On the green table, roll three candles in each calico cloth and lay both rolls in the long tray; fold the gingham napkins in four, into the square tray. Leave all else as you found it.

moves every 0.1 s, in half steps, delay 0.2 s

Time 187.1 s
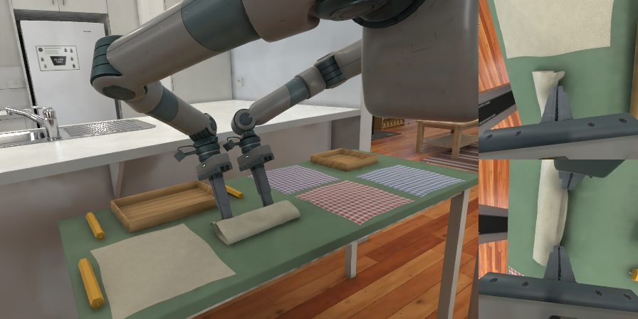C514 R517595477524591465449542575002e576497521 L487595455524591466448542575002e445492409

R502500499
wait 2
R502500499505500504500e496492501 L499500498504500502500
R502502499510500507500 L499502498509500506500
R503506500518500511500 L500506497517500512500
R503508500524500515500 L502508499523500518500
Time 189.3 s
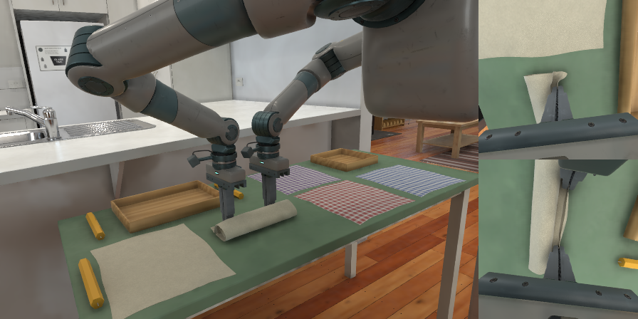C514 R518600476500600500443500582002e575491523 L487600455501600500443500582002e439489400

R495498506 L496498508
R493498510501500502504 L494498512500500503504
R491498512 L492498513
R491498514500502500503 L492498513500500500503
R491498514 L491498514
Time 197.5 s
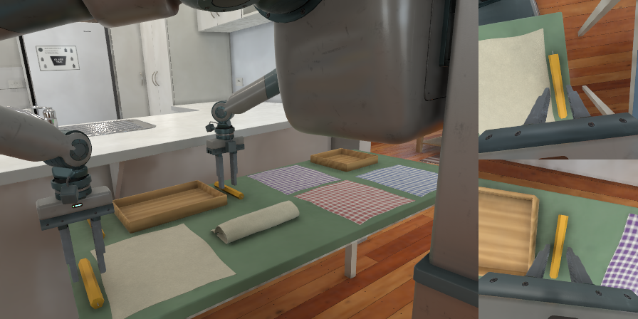C514 R485596528500600500583500555041e558491504 L416596398500600500416500446040e392487328

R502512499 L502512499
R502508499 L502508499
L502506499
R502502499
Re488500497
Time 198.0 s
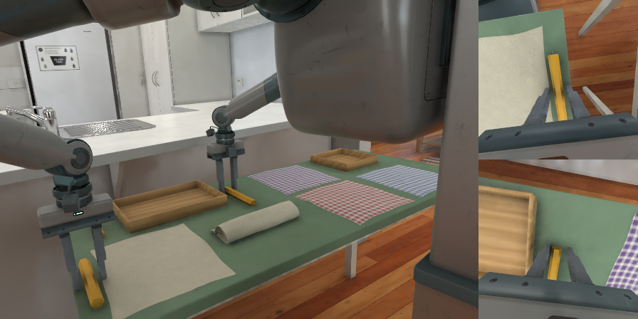C514 R485599528500600500583500555041e558493504 L416599398500600500416500445040e392488329

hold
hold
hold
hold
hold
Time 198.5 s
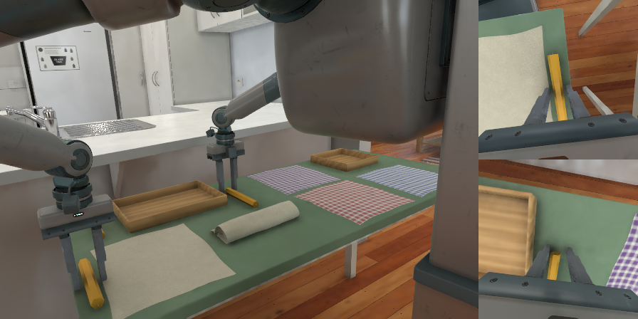C514 R485600528500600500583500555041e557492504 L416599398500600500416500445040e392488329

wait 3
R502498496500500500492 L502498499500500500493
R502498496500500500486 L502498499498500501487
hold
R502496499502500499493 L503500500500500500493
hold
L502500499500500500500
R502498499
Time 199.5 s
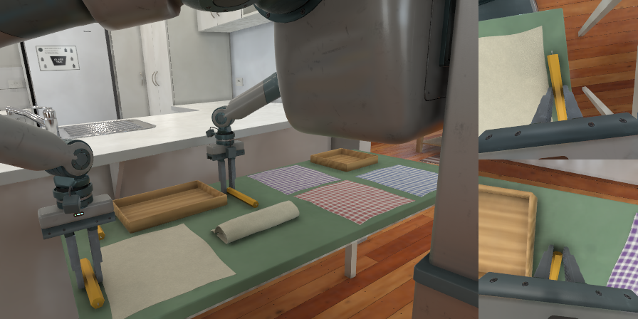C514 R485600527500600500583500555024e557492504 L416599398500600500416500445024e392488329

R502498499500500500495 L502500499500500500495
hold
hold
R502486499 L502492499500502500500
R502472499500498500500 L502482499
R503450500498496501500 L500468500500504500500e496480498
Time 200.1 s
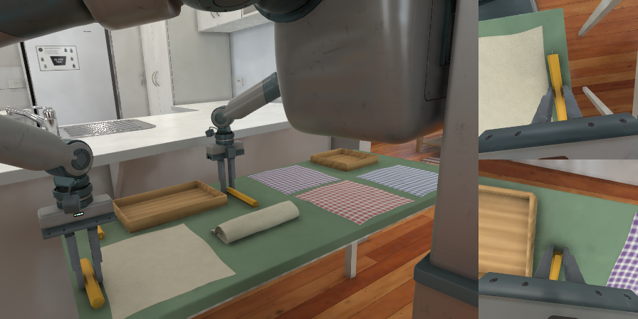C514 R484599527500600500583500555024e557492504 L416599398500600500416500446024e392488329

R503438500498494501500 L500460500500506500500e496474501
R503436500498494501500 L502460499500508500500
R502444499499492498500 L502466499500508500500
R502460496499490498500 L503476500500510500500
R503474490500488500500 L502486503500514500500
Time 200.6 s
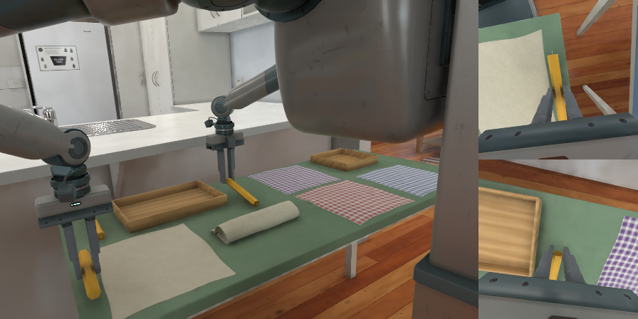C514 R485589528500600500581500558024e560485506 L416593398500600500414500449024e392484328

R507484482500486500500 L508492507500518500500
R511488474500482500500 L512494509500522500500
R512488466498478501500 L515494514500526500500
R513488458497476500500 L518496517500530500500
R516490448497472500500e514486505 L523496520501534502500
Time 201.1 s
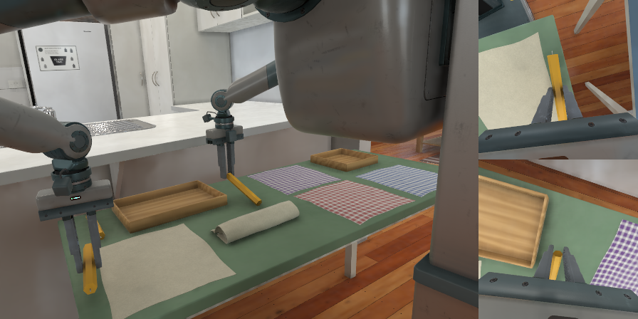C514 R485585524500600500574500567024e562483507 L417591399500600500408500461024e392483329

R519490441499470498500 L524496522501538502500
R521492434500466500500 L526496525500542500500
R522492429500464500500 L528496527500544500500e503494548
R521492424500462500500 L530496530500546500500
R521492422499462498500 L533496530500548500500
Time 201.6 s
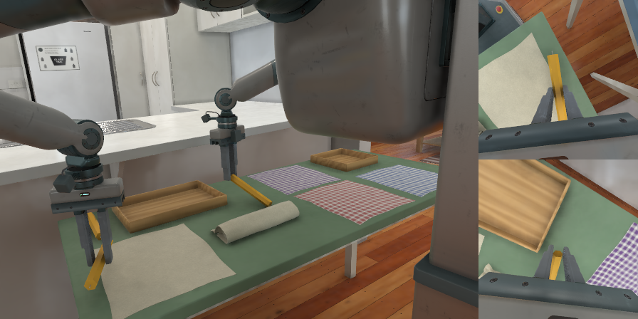C514 R489583512500600500558500582023e566480508 L422591404500600500401500487024e392483336

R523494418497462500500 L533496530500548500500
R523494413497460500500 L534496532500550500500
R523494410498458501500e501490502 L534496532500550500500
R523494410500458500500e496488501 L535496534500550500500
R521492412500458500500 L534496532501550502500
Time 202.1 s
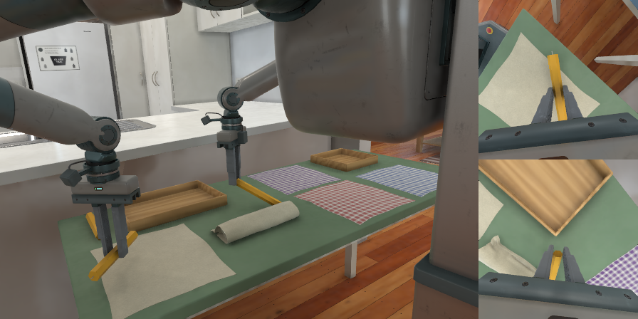C514 R493582495500600500532500595023e569478509 L428590411500600500403500522024e393482346

R521494412499458498500 L532496533501550502500e510492550
R520494413499458498500 L533498530500548500500e512492553
R518496414499458498500 L532498529500546500500
R516496418499460498500 L532498529500544500500
R514496422500462500500 L528496527500542500500
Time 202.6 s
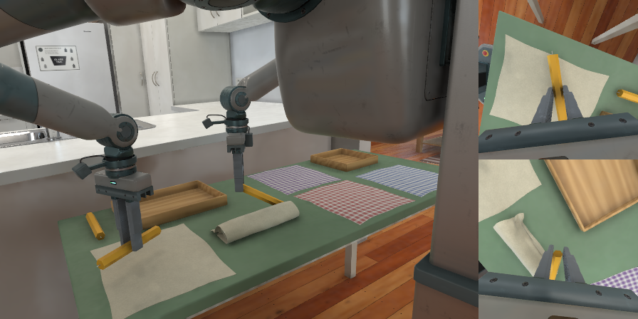C514 R496582479500600500506500600023e567476509 L434590417500600500414500552024e395481354

R512496426498462501500 L526496525500540500500
R510496430498464501500 L524498522502536499500
R506496438499466498500 L522498519502532499500
R504498445499470498500 L518498514500528500500
R499498451500472500500 L514498512500524500500
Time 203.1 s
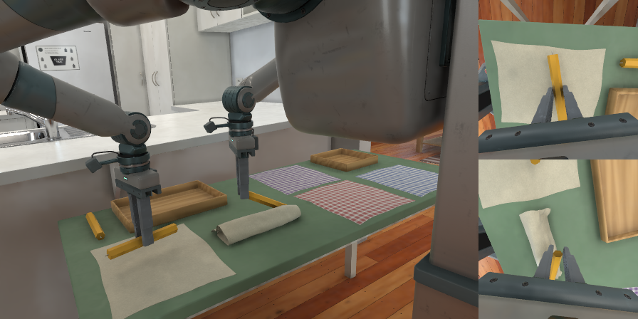C514 R499581463500600500476500597023e561477508 L440590423500600500434500576024e397480363

R496498458500476500500 L512498509500518500500
R494498465498476501500 L509504506500514500500
R490498470498478501500 L508514504501512502500
R487498472498480501500 L506526501501510502500
R486498475500482500500e469496488 L506532501500508500500e508518514
